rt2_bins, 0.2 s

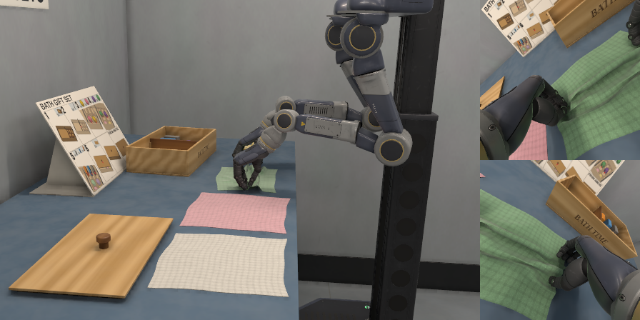R 384 -99 16, 2 5 -100, 100 0 2, 46, tips 15 15 125, 21 75 125, 4 77 126, -12 76 122, -28 78 109. L 377 112 16, 2 -5 -100, -100 1 -2, 0, tips 15 -36 123, 22 -47 125, 4 -46 125, -12 -47 122, -28 -49 109. Base. Camera 261 1563 475, 9 -96 -26, -100 -10 2

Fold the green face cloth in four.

0 128 128 128 128 128 128 133 127 129 127 128 128 128 127 127 128 128 128 128 128 128 128 128 128 128 128 128 128 255 128 127 127 128 128 128 128 128 128 128 128 128 128 128 128 128 128 128
